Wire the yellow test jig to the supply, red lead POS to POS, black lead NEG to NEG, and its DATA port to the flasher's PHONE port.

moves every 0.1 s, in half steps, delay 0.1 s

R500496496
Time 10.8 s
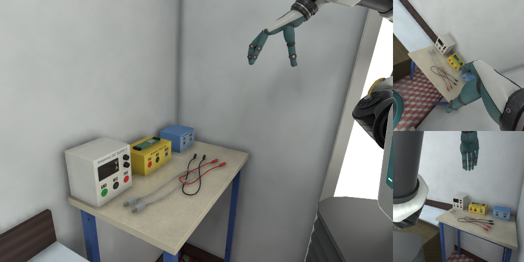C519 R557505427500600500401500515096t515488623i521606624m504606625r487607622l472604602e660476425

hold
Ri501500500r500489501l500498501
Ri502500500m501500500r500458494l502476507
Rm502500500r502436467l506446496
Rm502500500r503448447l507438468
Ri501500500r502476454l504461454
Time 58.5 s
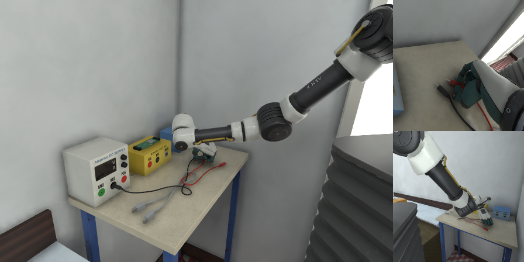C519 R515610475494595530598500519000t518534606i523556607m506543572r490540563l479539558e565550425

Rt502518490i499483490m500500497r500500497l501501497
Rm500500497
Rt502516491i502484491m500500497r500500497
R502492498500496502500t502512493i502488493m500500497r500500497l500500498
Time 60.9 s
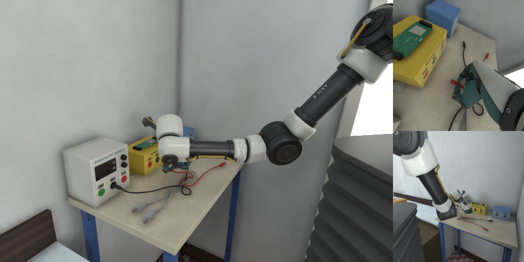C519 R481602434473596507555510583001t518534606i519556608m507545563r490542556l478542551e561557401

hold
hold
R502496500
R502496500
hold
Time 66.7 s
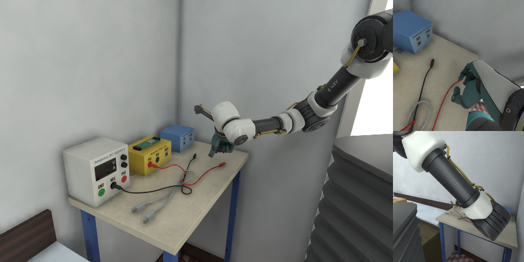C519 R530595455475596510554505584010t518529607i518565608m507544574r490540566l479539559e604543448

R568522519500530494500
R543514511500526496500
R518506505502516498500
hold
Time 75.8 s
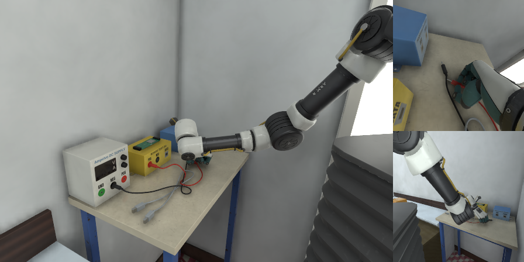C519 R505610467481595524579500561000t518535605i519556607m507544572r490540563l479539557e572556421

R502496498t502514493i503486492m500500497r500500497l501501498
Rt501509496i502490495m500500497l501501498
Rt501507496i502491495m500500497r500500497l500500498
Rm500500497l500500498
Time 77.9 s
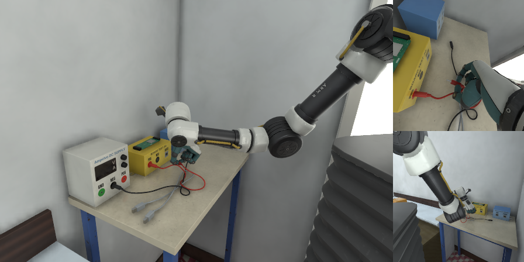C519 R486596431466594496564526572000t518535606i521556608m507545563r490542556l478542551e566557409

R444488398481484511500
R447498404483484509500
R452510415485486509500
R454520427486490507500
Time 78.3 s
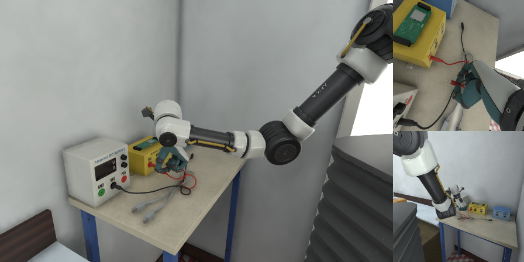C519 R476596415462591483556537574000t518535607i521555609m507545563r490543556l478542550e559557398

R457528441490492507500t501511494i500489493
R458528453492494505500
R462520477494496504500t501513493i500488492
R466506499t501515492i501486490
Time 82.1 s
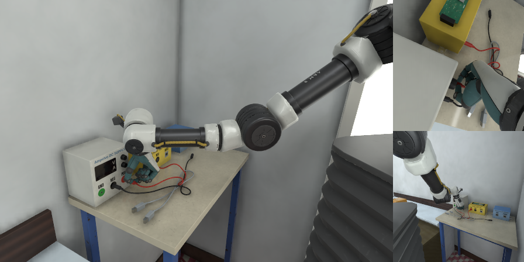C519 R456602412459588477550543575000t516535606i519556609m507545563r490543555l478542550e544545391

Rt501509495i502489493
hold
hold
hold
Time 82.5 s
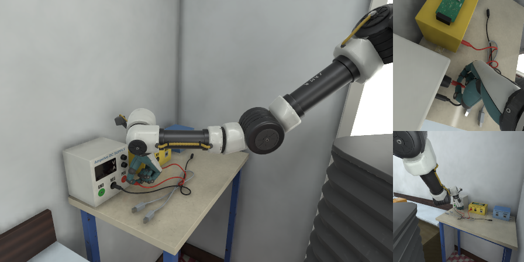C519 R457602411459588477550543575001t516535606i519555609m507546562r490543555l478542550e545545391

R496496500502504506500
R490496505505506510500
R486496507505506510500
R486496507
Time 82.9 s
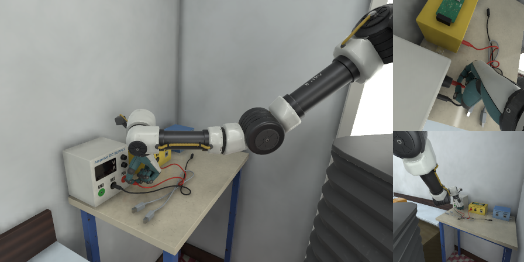C519 R455602412455587479550544575001t516535606i519555609m507546562r490543555l478542550e544545391

hold
R498496502
hold
hold
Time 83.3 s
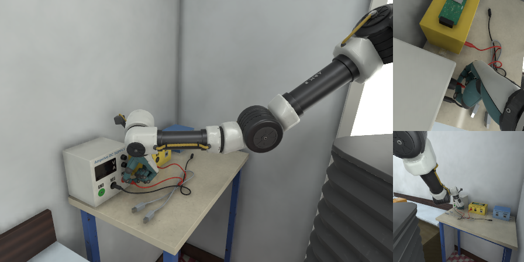C519 R454602413454586480550544575001t516535606i519555609m507546562r490543555l478542550e543544391

R488494505t502512494i503487491m500499501
R477492510
R467488515t502514493i503485490
R465486515t503516492i504483488
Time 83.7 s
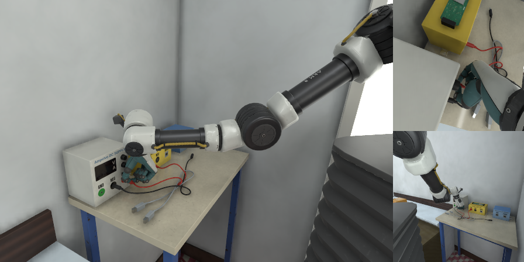C519 R452602414454587480550544574000t515535606i518556609m507545562r490543555l478542550e539540390

R471486512t504518490i504481486
R480486505t506520488i505479483
Rt507521487i506477481
Rt507523484i506475478
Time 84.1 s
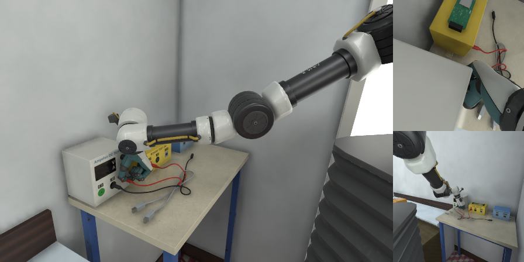C519 R449601416454587481551544574000t513536606i519556609m507545563r490543555l478542550e536535390

hold
hold
Rt507523485i506475479
hold
hold
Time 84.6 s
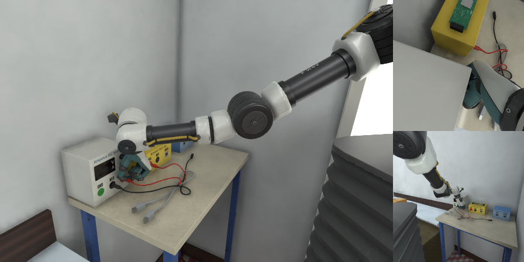C519 R448601416454586481550544574000t513537606i519556609m507545563r490543555l478542550e536535390

hold
R498492498t506519488i505479483
R502496498t503508496i502491495
Rt500499500i500501500
R504496498t499497500i499503500
R513496491t499495500i499505500
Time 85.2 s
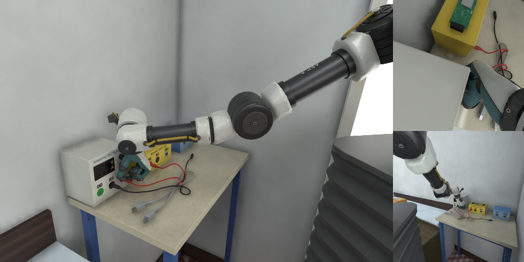C519 R448601416453586480550544575001t513535606i519558610m507545563r490543555l478542550e536535390

R527500484t502491501i499509499m500499505r500499502l500500503
R537500479t503495500i499507498m500498507r500498506l500499503
R535498481t504498500i500503498m500498508r500498505l501498506
R523498486m499500506r500498507l500499503
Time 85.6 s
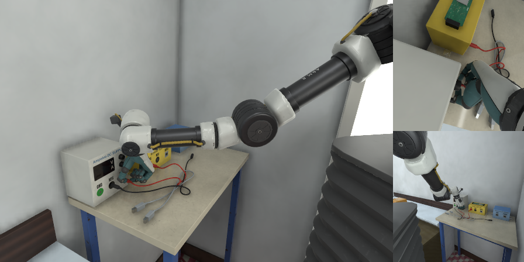C519 R452602413454586480550544575011t515528606i517566608m507543568r490541559l478541553e543543390

R512498493i500499500m499501505l501498504
Rr500500504l501498503
Rr500500502l501499503
Ri500499500r500500502
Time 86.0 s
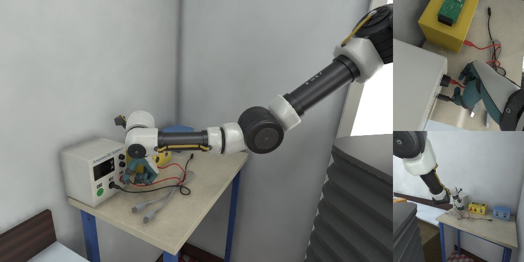C519 R454602412454586480550544574010t517529606i518565608m506543574r490540565l479539558e544545390

R500496502t500505500i500495500l500501501
R494496504l500500501
R492496505i501495500
Ri501495500
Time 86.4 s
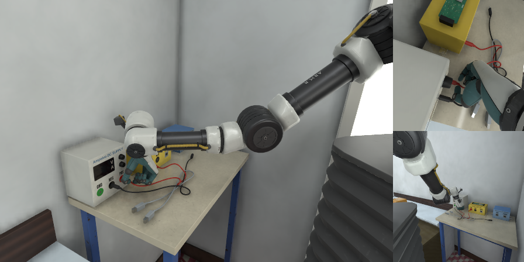C519 R453602413454586480550544574003t517534606i518561608m506543574r490540566l479539559e542543390

Ri501495500
Rt500497500i500495500
Rt500496500i500495499
Ri500495499
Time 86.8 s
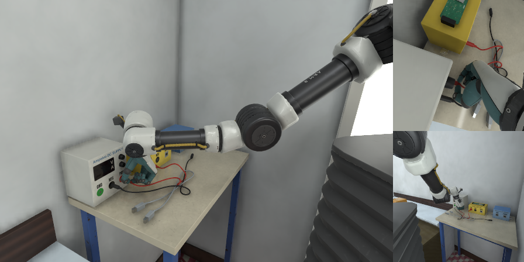C519 R453602413454586480550544575002t517532606i519556608m506544574r490540566l479539560e542543390

Rt501504499i501496498r500500499
Rt502512495i502491494m500500498r500500497l500501498
Rt502518491i503486489m500500497l501500497
Ri503487491r500500497
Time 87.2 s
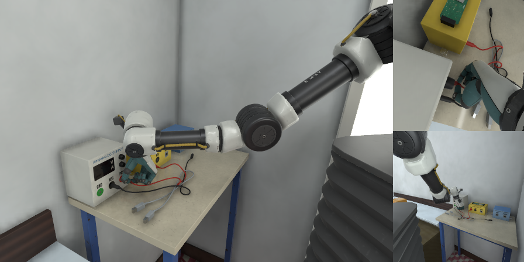C519 R453602413454586480550544574000t517535606i519553607m506544572r490540564l479539558e542543390

Rt501512494i502489493m500500497r500500497l501501497
Rt502512494i502489494m500500497r500500497l501500497
Rm500500497r500500497
R502492500i502488493m500500497r500500497l500500498
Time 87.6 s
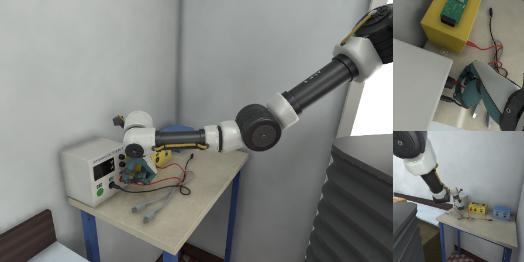C519 R453602413454586480550544574000t517536606i519553607m506544569r491540561l480539555e542543390

R502492500
Rt502513493m500500497r500501497l500501498
Rt502514492i502487492m500500497
Rt503516491i503485490
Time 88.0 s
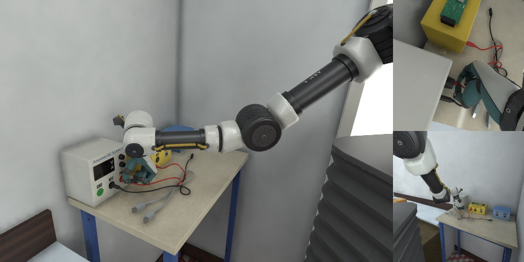C519 R453602413454586480550544574000t517536606i520553608m506544565r491540558l479540552e542543390

Rt503518489i503483488m500501498r499501499l500501499
hold
R498492502r499501499
R494492502t503518489i504482488r500502499l500501499
R494492504
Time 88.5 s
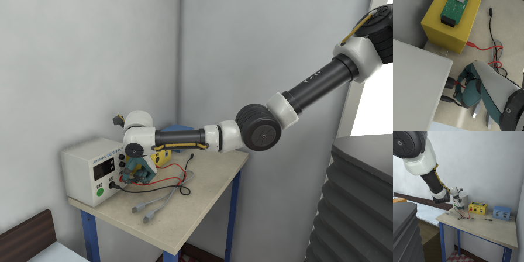C519 R453602413454587480550544574000t516537606i519553608m506545563r490542556l479541551e542543390

hold
R498494500
R502494498
R506494496
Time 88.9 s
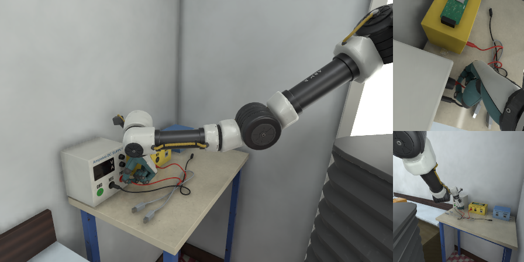C519 R453602413454586480550544574000t516537606i519553608m506545563r490543556l478542551e542543390

R510492495
R510492493t504519488i504482487
R510494495
hold
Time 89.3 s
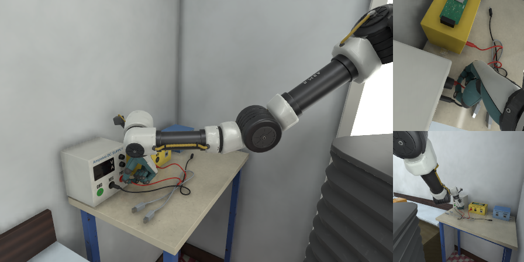C519 R453602413454586480550544574000t517537607i519552608m506545563r490543556l478542551e543544391

hold
R504494498t503517489i504484488r500500501l500500501
R502492500t501508495i501495495m500500502r500498503l500500503
Rt501496500i499509499m500499507r500498505l501498506
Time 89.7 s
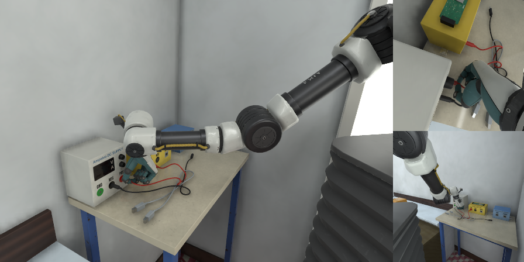C519 R453602413454586480550544574000t517537607i519553608m506545563r490542557l478542552e543544390

R504492500t500491500i498513499r500498508l501497507
R516484501t501489500i499513499l500499503
R530476502t500493500i499508500m500500502l500500502
R549466512502504498500t500498500i500502501m500500505r500500502l500500502
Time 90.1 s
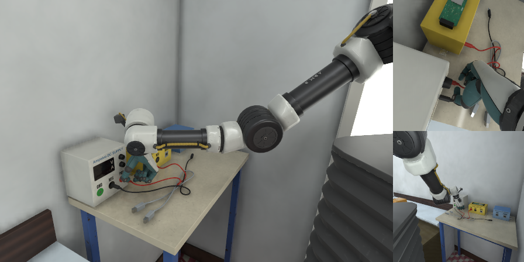C519 R455600413454586480550544575013t518527606i518567607m506544570r490540565l478540557e545546392

R566458525506508494500l500500502
R578460546507514491500m500500503
R581466564511518489500l500499501
R578476580513520487500
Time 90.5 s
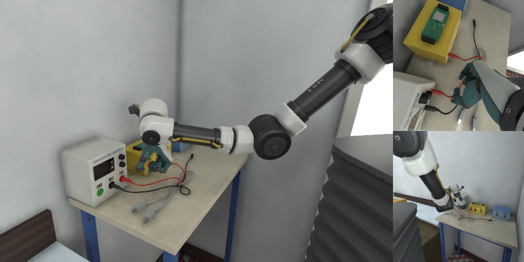C519 R469593421456589488558538572012t517528607i518566608m506543574r490540566l478540559e554553399

R571482587513518485500
R563490592515512485500
R557494596517506485500
R555498598517502485500
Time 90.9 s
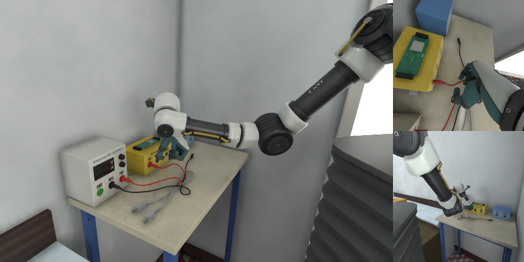C519 R482591439465594500567525570012t517528607i518566608m506543574r490540566l478539560e560554411

R554498600517504487500
R555502598517512487500
R555506596517520489500
R551512586517528489500
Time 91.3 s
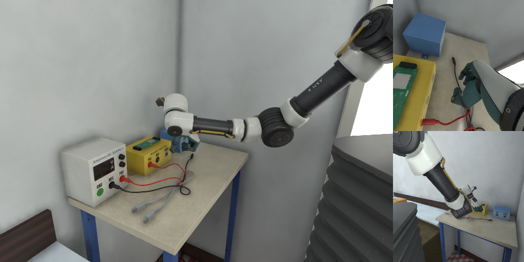C519 R493593459474596513574511567012t517528607i518566608m506543574r490540566l478539560e565552422

R546514577515532491500
R539514559511534491500
R534514552510536493500
R527512536506532496500
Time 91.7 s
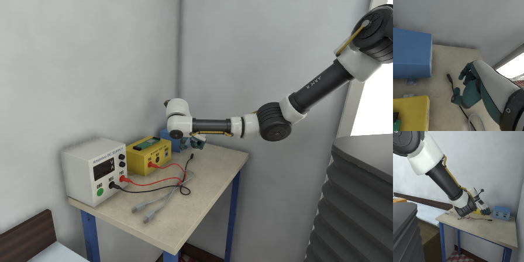C519 R502597474485595526589501546012t517528607i518566608m506543574r490540566l478539560e563549425

R520510525504526498500
R511502513502516498500
hold
R502496498
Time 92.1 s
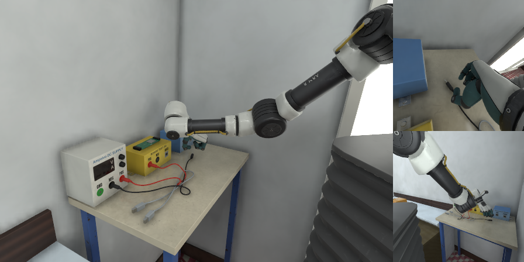C519 R503598477489595528593499538012t517528607i518566608m506543574r490540566l478539560e560547425

hold
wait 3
R502498498
hold
hold
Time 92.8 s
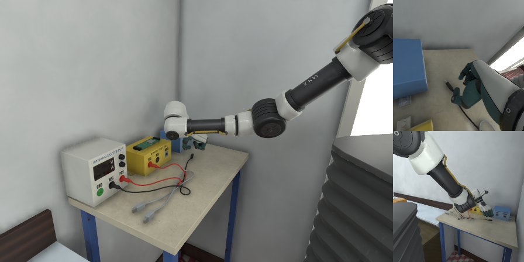C519 R503598476489595528593499538012t517528607i518566608m506543574r490540566l478539560e560547424

hold
R498510504504500502500
R495526510506500504500
R495540512508500505500
R495544512
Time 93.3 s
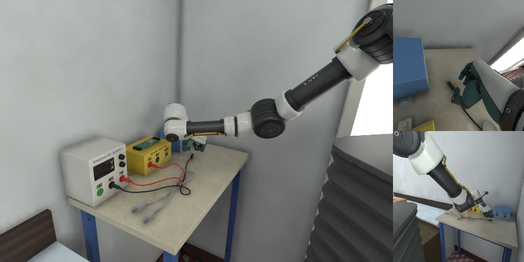C519 R502602478488594531593500538012t517528607i518566608m506543574r490540566l478539560e558547422

R499540508504500504500
R500530502
R502516498
hold
